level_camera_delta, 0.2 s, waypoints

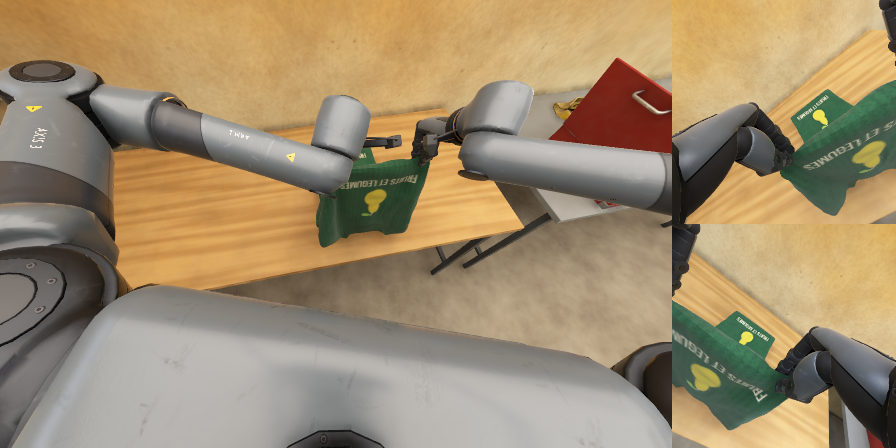R 205 412 403, 0 100 0, -17 0 98, 2, tips 13 35 123, 24 53 126, 6 55 126, -13 47 120. L 5 411 373, 0 100 0, 18 0 -98, 0, tips 14 -39 124, 24 -50 125, 6 -52 125, -13 -47 121. Base. Head 9 62. Camera 793, 0 88 47, 100 0 0

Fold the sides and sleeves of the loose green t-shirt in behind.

R500499500500499499498t510541478i498472486m500487493r501496498 L500500500t508461478i498525487m500513492r500500500 B500500500 E500498
